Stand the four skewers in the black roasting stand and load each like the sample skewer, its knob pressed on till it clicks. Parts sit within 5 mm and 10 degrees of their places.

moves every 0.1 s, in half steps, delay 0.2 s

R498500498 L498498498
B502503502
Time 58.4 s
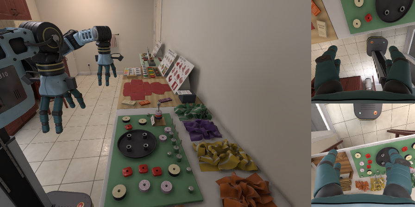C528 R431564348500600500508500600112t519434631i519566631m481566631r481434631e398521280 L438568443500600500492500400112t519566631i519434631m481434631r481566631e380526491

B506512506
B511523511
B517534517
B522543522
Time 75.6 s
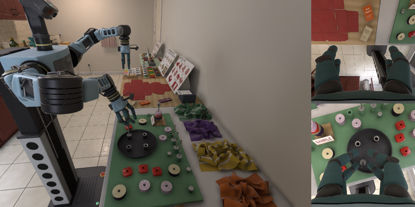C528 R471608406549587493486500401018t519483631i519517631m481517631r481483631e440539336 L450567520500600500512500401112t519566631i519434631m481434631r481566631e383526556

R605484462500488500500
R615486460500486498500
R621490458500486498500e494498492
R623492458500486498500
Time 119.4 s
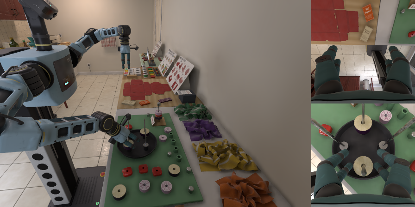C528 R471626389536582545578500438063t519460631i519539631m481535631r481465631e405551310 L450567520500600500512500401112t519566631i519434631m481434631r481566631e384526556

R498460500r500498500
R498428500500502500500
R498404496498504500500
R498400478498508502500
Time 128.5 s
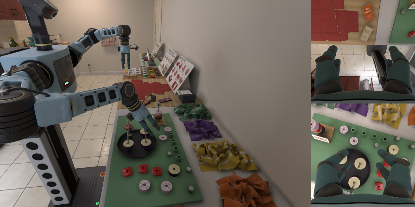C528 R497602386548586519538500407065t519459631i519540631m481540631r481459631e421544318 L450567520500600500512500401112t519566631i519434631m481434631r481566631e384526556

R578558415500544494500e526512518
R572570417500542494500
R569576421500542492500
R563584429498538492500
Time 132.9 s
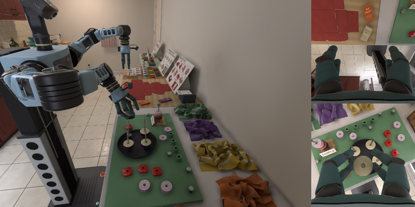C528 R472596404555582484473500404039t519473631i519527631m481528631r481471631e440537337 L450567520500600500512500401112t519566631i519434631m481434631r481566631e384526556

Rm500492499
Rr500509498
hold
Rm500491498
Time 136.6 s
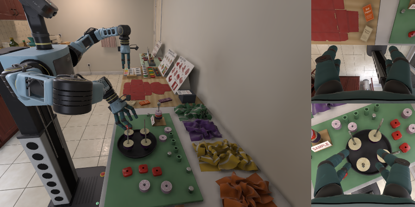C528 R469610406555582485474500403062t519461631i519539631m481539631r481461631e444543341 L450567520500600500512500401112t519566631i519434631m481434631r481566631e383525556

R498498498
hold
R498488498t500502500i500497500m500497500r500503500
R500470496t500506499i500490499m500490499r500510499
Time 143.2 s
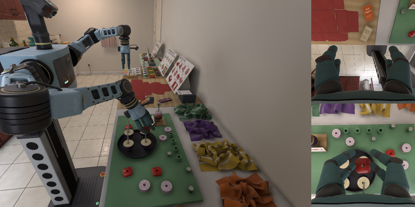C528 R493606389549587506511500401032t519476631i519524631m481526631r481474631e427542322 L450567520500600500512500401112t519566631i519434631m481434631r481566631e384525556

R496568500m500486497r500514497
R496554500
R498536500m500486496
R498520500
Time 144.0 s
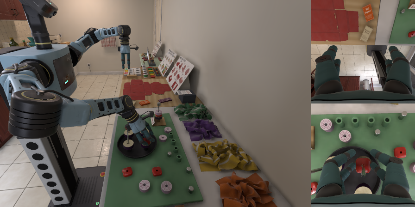C528 R493623389549587506512500401032t519476631i519524631m481525631r481474632e430547324 L450567520500600500512500401112t519566631i519434631m481434631r481566631e384525556

hold
Rt500489500i500512500m500497498r500504498
Rm500499498r500502498
Rm500500498r500500498
Rm500501498r500499498
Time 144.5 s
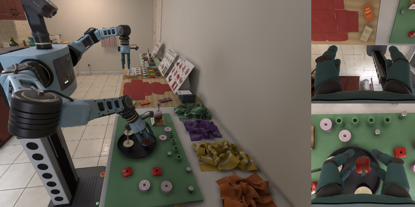C528 R493623389549587506512500401042t519470631i519528631m481526631r481474631e430547324 L450567520500600500512500401112t519566631i519434631m481434631r481566631e384525556

Rm500502499r500498499
Rm500504500r500497500
R496486498m500505501r500495501
R496468498m500506501r500494501
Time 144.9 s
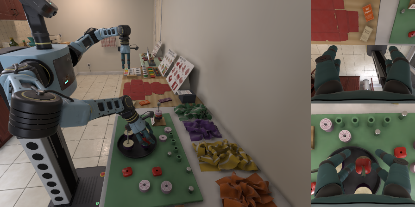C528 R493623389549587506512500401054t519465631i519535631m481528629r481472630e430547324 L450567520500600500512500401112t519566631i519434631m481434631r481566631e384525556

R498440500m500505501r500495501
R498410500m500503501r500496501
R502390492
R506386480500496502500
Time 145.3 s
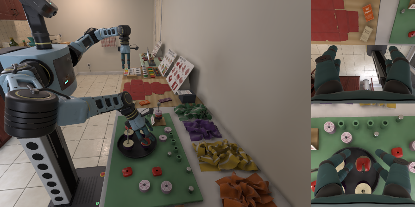C528 R493616389549587506512500401054t519465631i519535631m481534630r481466631e429545323 L450567520500600500512500401112t519566631i519434631m481434631r481566631e384525556

R515412460498494504500
R525452436498494506500e468486479
R534500417498494506500
R538540405500494506500
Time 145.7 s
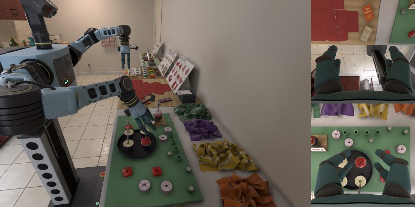C528 R495600385548587507514500401054t519465631i519535631m481535631r481465631e424541320 L450567520500600500512500401112t519566631i519434631m481434631r481566631e384525556

R538570405500492506500
R536590407498492506500
R530602417498494504500
R527606427498494504500
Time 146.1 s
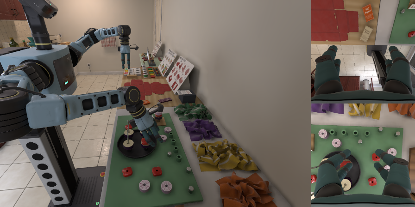C528 R501607370544589509518501402054t519465631i519535631m481535631r481465631e419542317 L450567520500600500512500401112t519566631i519434631m481434631r481566631e384526556

R521600444
R511584464
R504558480
R500532494
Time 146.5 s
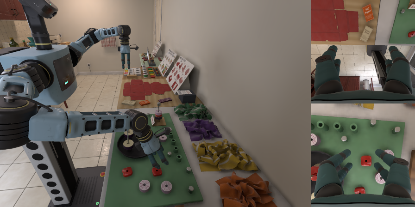C528 R506624358541591509521501402054t519465631i519535631m481535631r481465631e420547317 L450567520500600500512500401112t519566631i519434631m481434631r481566631e384526556

R498512498
hold
hold
hold
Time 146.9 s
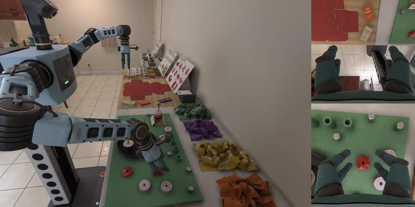C528 R506629357542590509521500402054t519465631i519535631m481535631r481465631e422549318 L450567520500600500512500401112t519566631i519434631m481434631r481566631e384526556

R500518502498500502500t500511500i500489500m500489500r500511500e514498510
R500534502t500504499i500495499m500495499r500506499e520500514
R500538502t500503500i500496500m500496500r500504500
R500530502t500505500i500495500m500495500r500505500
R498518500t500504500
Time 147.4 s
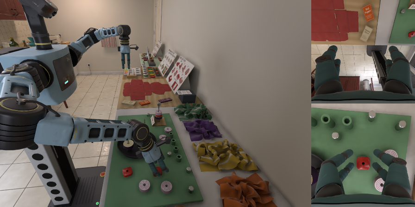C528 R506632357541591509521500402042t519471631i519530631m481530631r481470631e423549319 L450567520500600500512500401112t519566631i519434631m481434631r481566631e384525556

Rt500505500i500495500
Ri500495499m500494499r500506499
Rt500507498i500488496m500486496r500514496
Rt500510497i500483494m500480494r500520494
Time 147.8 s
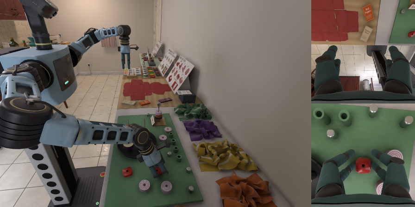C528 R507636357541591508521500402035t519475631i519525631m481527631r481473631e425549320 L450567520500600500512500401112t519566631i519434631m481434631r481566631e384526556

Rt500499501i500503501m500497500r500502500
R496490500t500495502r500502500
R496474500500502498500
R486452510m500496500r500504500
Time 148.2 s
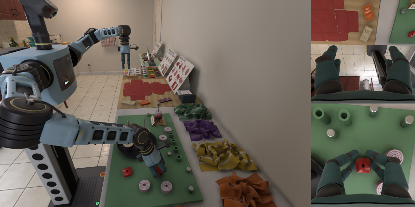C528 R507636357541591509521500402015t519482629i519514628m481526631r481474631e425550320 L450567520500600500512500401112t519566631i519434631m481434631r481566631e384525556

R468432527502504498500
R447416543m500495499r500505499
R431408557500506500500m500494499
R423406565500506500500r500506499
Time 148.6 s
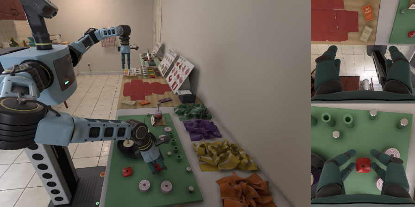C528 R505630358542591508520500402031t519476631i519524631m481527632r481473632e422548318 L450567520500600500512500401112t519566631i519434631m481434631r481566631e384526556

R419406570500506500500m500493499r500506499
R415410572500506502500r500507499
R411412574500506502500
R411422574500506502500m500492498r500508498
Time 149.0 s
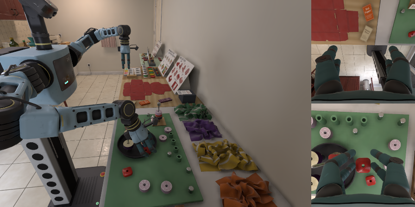C528 R493615369543590507517500401032t519476631i519524631m481526632r481473632e415546314 L450567520500600500512500401112t519566631i519434631m481434631r481566631e384525556

R415434572500506502500
R429460559r500508498e518480510
R451490541500504502500m500491498r500509498e520484512
R470508523
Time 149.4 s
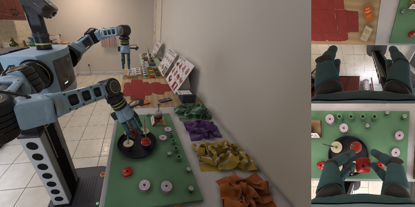C528 R479601381543590506513500401032t519476631i519524631m481526632r481474632e414544314 L450567520500600500512500401112t519566631i519434631m481434631r481566631e384525556

hold
R492506502m500490497r500510497
hold
hold
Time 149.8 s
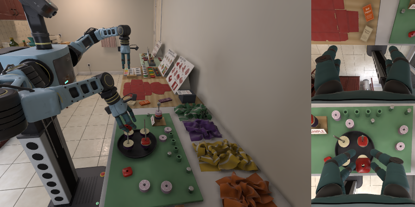C528 R473600386542591505511500401032t519476631i519524631m481526632r481474632e416542315 L450567520500600500512500401112t519566631i519434631m481434631r481566631e384525556

Rm500490497r500511497
Rm500489497
R498504500
R500508500r500512497
R500516500
R500522500m500488497
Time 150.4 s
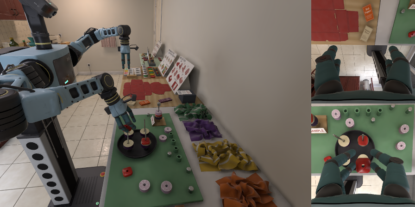C528 R472601386542591505511500401032t519476631i519524631m481526631r481474631e417542315 L450567520500600500512500401112t519566631i519434631m481434631r481566631e384525556

R498532500
R498544498r500513497
R498554498m500487497
R496564500
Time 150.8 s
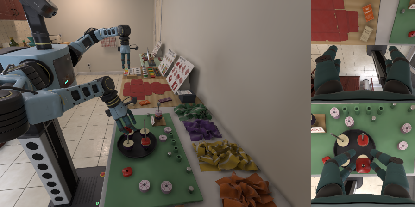C528 R473605386542591505511500401032t519476631i519524631m481526631r481474631e417543315 L450567520500600500512500401112t519566631i519434631m481434631r481566631e384525556

R496568500r500514497
R496568500
R498554500m500486497
R498536498r500514496
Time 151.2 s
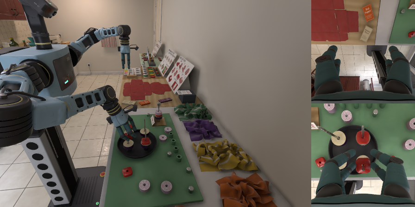C528 R473615386542591505511500401032t519476631i519524631m481526631r481475631e419545316 L450567520500600500512500401112t519566631i519434631m481434631r481566631e384525556

R498518498m500485496
hold
Rr500515496
hold
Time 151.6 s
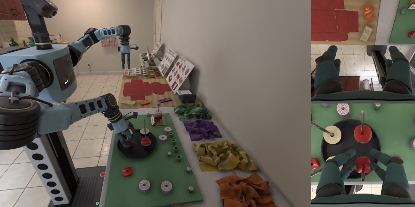C528 R473622386542591505511500401032t519476631i519524631m481526631r481475631e421548317 L450567520500600500512500401112t519566631i519434631m481434631r481566631e384525556

Rm500484496
hold
Rt500488500i500511500m500496497r500503497
Rm500498498r500501498
Rt500491500m500500498r500500498
Ri500505500m500501499r500499499
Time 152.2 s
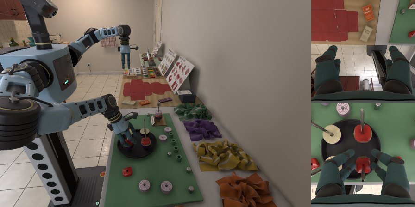C528 R473623386542591505511500401042t519470631i519528631m481526631r481474631e421548317 L450567520500600500512500401112t519566631i519434631m481434631r481566631e384525556

Rm500502499r500498499
Rm500503500r500497500
R498488500m500505501r500495501
R498470500m500506501r500494501
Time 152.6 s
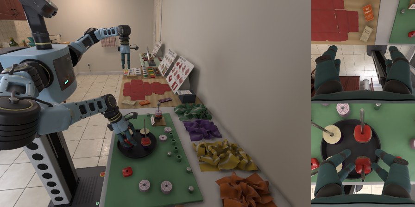C528 R473623386542591505511500401054t519465631i519535631m481528630r481471630e421548317 L450567520500600500512500401112t519566631i519434631m481434631r481566631e384525556

R498440500m500505501r500495501
R496410498m500504501e480474488
R498392496500496498500e476470488
R498392490500492496500
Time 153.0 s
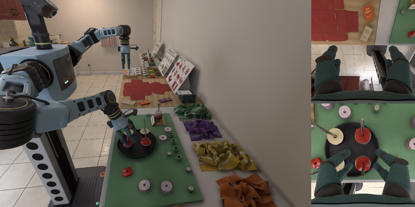C528 R473617386542591505511500401054t519465631i519535631m481534631r481466631e420547317 L450567520500600500512500401112t519566631i519434631m481434631r481566631e384525556

R499414468500488496500
R503446434500486496500
R506486406502484496500
R506526390502482494500
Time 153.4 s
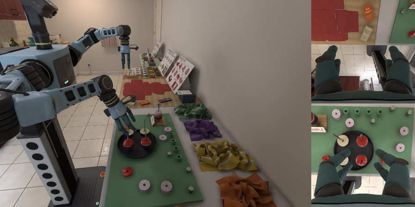C528 R473600384543590507516500401054t519465631i519535631m481535631r481465631e414543314 L450567520500600500512500401112t519566631i519434631m481434631r481566631e384525556

R506560390502480494500
R504586402500480492500
R503604422500482492500
R501616444500484494500
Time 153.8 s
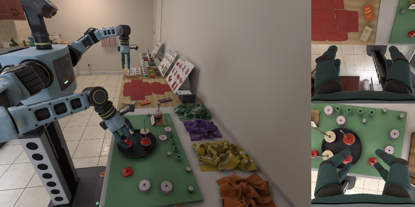C528 R474605366545588513527501404054t519465631i519535631m481535631r481465631e395549308 L450567520500600500512500401112t519566631i519434631m481434631r481566631e384525556

R499610464500486494500
R498592482500490496500
R496562494
R496534500
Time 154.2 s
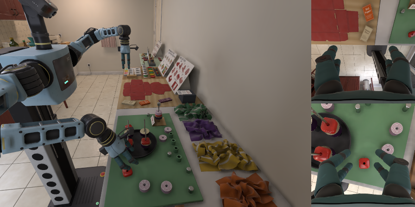C528 R475623357546587518536500407054t519465631i519535631m481535631r481465631e389551307 L450567520500600500512500401112t519566631i519434631m481434631r481566631e384525556

hold
hold
hold
R498498500
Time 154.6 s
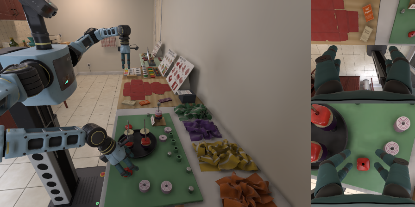C528 R475629357547586518537500407054t519465631i519535631m481535631r481465631e391551307 L450567520500600500512500401112t519566631i519434631m481434631r481566631e384525556

R498502500t500506500i500494500m500494500r500506500
R498516500t500501500i500498500m500498500r500502500
R498532500500498500500t500506499i500491499m500491499r500509499
R498536500t500505500i500495500m500495500r500505500
R498530500i500495500m500495500
R498518500t500504500i500496500m500495500r500504500
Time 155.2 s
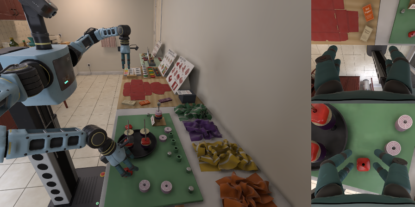C528 R474632357547587519537500407047t519468631i519532631m481532631r481469631e392551307 L450567520500600500512500401112t519566631i519434631m481434631r481566631e384525556

Ri500496499m500495499r500504499
Rt500507498i500489497m500488497r500512497
Rt500511497i500483495m500481494r500519495
Rt500510497i500484495m500480494r500520495
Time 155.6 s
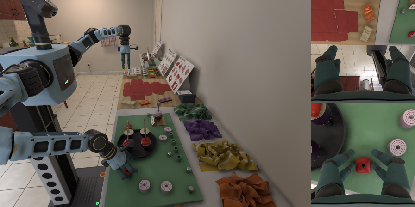C528 R475636357546587519538500407036t519474631i519526631m481527631r481473631e394551308 L450567520500600500512500401112t519566631i519434631m481434631r481566631e384525556

Ri500490497m500482494r500518495
Rt500493503i500512504m500498501r500501501
R498488500r500501501
R498468500i500513504r500502501
